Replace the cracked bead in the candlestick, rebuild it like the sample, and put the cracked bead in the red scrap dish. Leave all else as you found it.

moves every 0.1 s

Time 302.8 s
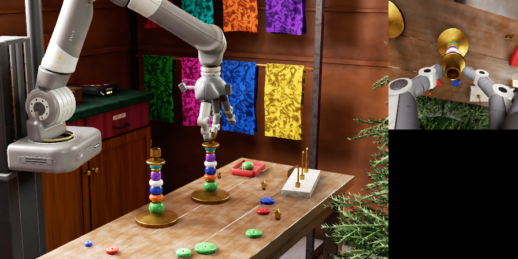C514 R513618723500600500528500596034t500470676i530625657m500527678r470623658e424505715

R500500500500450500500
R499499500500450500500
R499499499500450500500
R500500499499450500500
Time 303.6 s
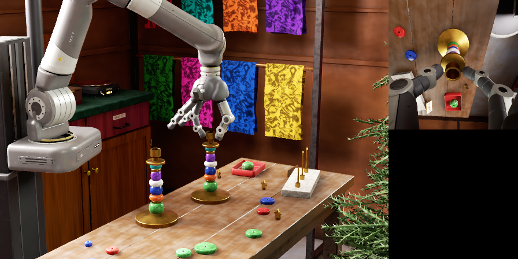C514 R512617722500600500414500551034t500470676i530625657m500527678r470623658e424506711

hold
Rt500501500m500499500r500502498
Rt500504500m500495500
hold
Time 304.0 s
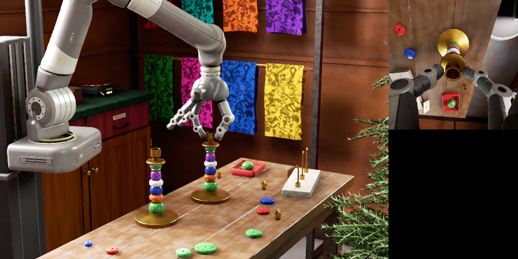C514 R513617722500600500412500547029t500472676i530625657m500525678r470623659e424506711

Rt500504500m500495500r500502498
Rt500504500m500495500
Rt500501500m500499500
Rt500505498i500497503m500491496r500501499
Rt500511496i500493506m500483493r500497502
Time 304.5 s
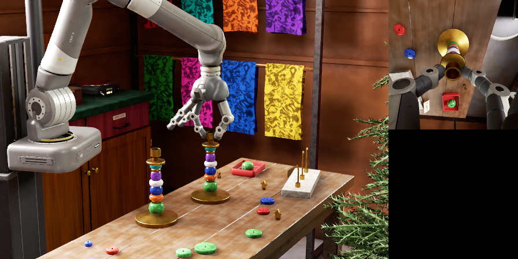C514 R512617722500600500412500547024t500474676i530623658m500521678r470621660e424506711

Rt500514495i500493506m500479491r500493505
R500499500500511500500i500492506m500480492r500493506
R500499500500525500500i500492506m500479492r500495503
R500499500500537500500i500492506r500498501
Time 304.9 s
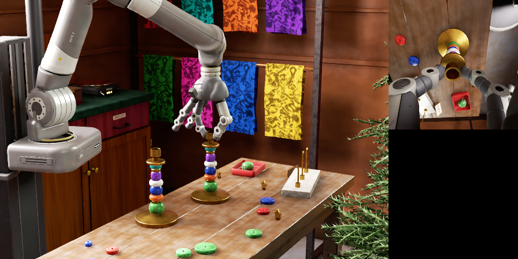C514 R513618722500600500427500568022t500475675i530613666m500521677r470610669e424506712

R500499500500546500500i500492505r500496502
R500500500500550500500i500492505r500493504
R500500500500551500500i500492505r500492504
R500499500500551500500i500492504r500493504
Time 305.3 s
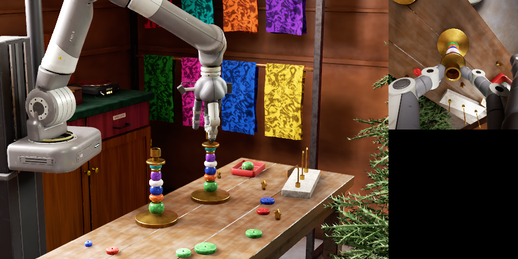C514 R513618723500600500495500600022t500475675i530604672m500521677r470602673e424505714

R500499500500550500500m500480492r500493503
R500500499500550500500
R500500499500549500500i500495502r500495502
R500499500500549500500
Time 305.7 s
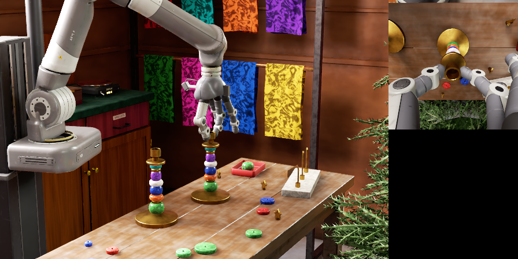C514 R513618722500600500565500576022t500475675i530597675m500521677r470596676e424505717

R500499500500549500500
R500500500500548500500
R500500500500548500500
R500499500500548500500
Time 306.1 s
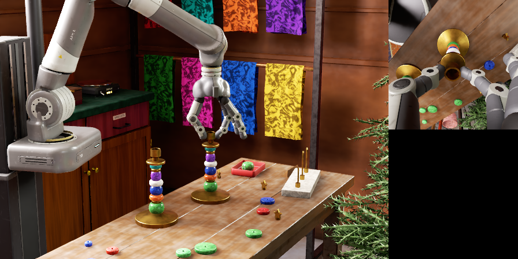C514 R513618722499600500599501511022t500475675i530595676m500521677r470595676e425505719

R500499499500548499500
R500500499500548499500
R500500500500548500500
R500500500500548500500
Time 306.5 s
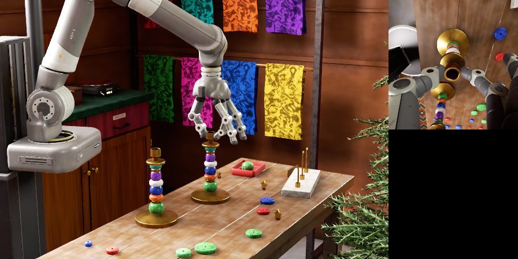C514 R513618722500600500580500441022t500475675i530595676m500521677r470595676e424505721

R500499500500548500500
R500499500500548500500
R500500500500548500500
R500500500500548500500
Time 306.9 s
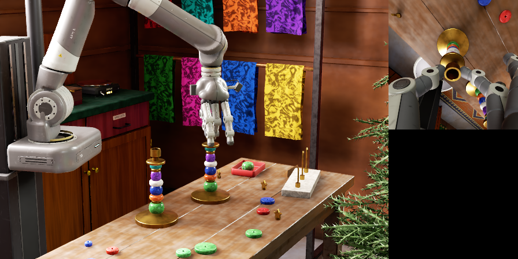C514 R513618722500600500519500402022t500475675i530595676m500521677r470595676e424505723

R500500500500548500500
R500500500500548499500
R500499500500548499500
R500499500500548500500
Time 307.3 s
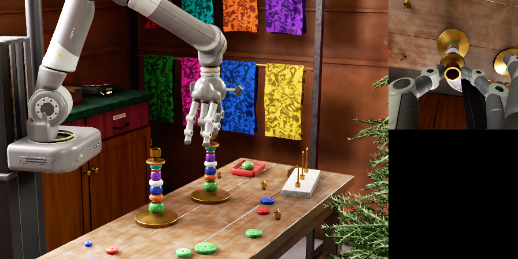C514 R513618722500600500448500415022t500475675i530595676m500521677r470595676e424505725

R500500500500548500500
R500500500500549500500
R500499500500549500500
R500500500500545500500
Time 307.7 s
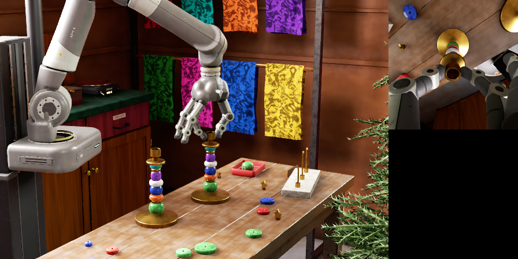C514 R512618722500600500404500473022t500475675i530595676m500521677r470595676e424505727

R500500500500540500500
R500499500500529500500
R500499500500514500500
hold
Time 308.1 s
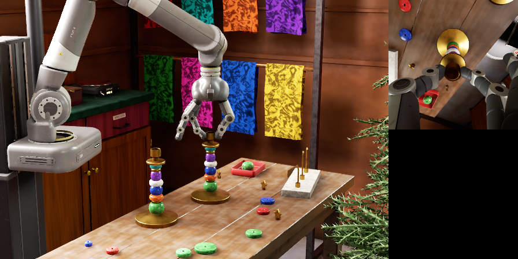C514 R512618722500600500400500508022t500475675i530595676m500521677r470595676e424505728

hold
Rt500511496m500484494
Rt500504499m500494498
Rt500499500m500501500
Rt500498500m500502500
Rt500497500m500502500
Rt500497500m500502500
hold
Rt500499500i500511494m500503500r500511494
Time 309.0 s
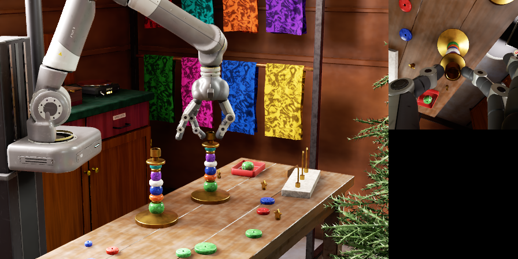C514 R512617722500600500400500508029t500471676i530595676m500524678r470595676e424505728

R500501500500498500500t500499500i500517491m500503500r500517491
R500500500500486500500i500517490r500517490
R500500499500472500500i500515490r500515490
R500500499500462500500i500513490m500501500r500513490
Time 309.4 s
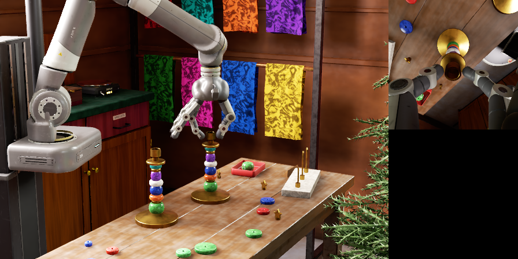C514 R513618722500600500401500486033t500470676i530614665m500527678r470614665e424505727

R500500499500455500500i500510492r500510492
R500500499500452500500i500506495
R500500500500452500500
R500500500500452500500
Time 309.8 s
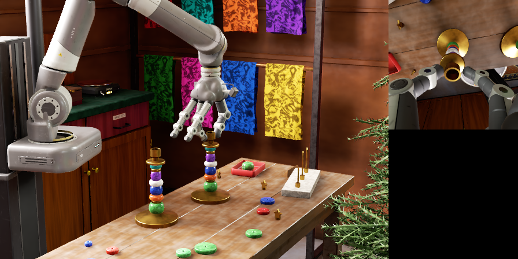C514 R513618722500600500435500424034t500470676i530624658m500528678r470624658e424505726

R500499500500452500500r500501499
R501499500500452500500e500500492
R501500499500452500500
R500500499500452500500
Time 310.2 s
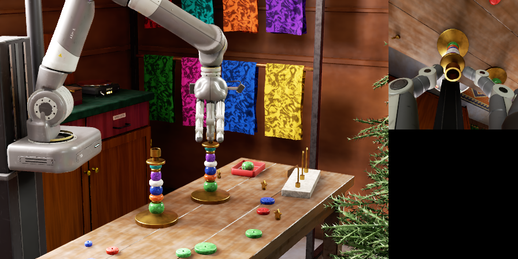C514 R513618722500600500494500400034t500470676i530624657m500528678r470624657e424505723

R500500500500452500500
R500500501500452500500
R500500500500452500500
R500500500500452500500
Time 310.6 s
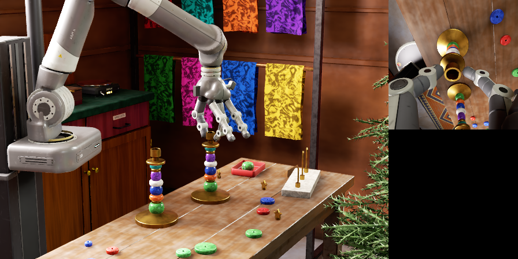C514 R513618722500600500570500429034t500470676i530624657m500528678r470624657e424505721

R500500500500452500500
R500500500500452500500
R500500500500452500500
R500500500500452501500
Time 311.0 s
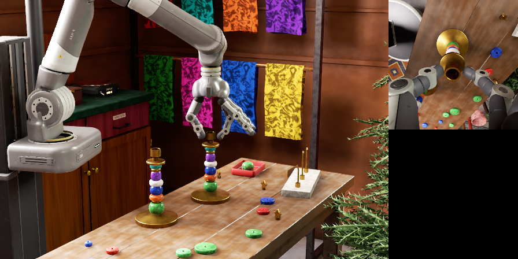C514 R513618722500600500600500495034t500470676i530624657m500528678r470624657e424505719

R500500500500452501500
R500500500500452500500
R500500500500452500500
R500499500500452500500
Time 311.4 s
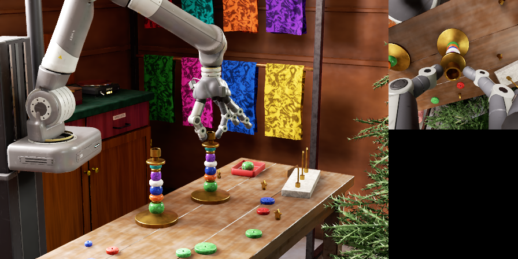C514 R513618722500600500577500564034t500470676i530624657m500528678r470624657e425505717

R500500500500452500500
R499500500500451500500
R499500500500450500500
R500500500500450500500
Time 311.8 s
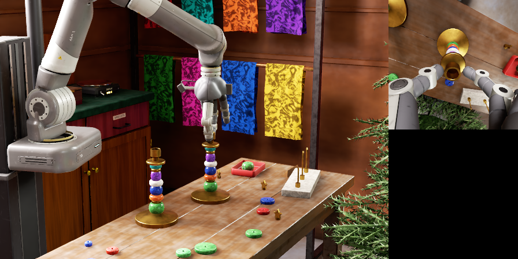C514 R513618722500600500511500599034t500470676i530624657m500528678r470624657e424505715

R500500500500450500500
R499500500500450500500
R499500500500450500500
R500500499500454500500
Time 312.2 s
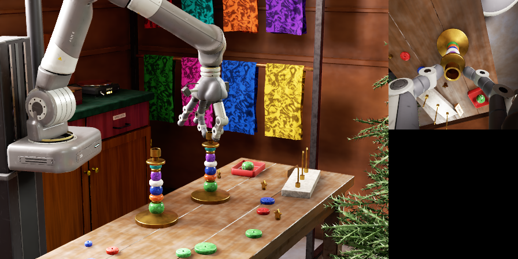C514 R512618723500600500438500579034t500470676i530624657m500528678r470624657e424506712

R500500499500461500500
R500500500500474500500
R500500500500489500500
hold
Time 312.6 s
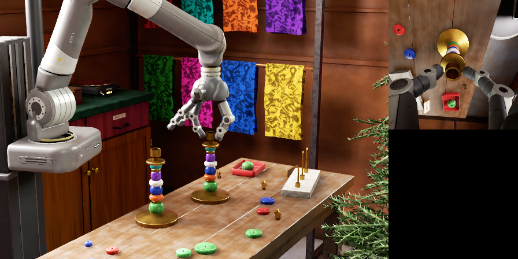C514 R512618722500600500412500548034t500470676i530624657m500528678r470624657e424506711

hold
Rt500504500m500495500
hold
Rt500504500
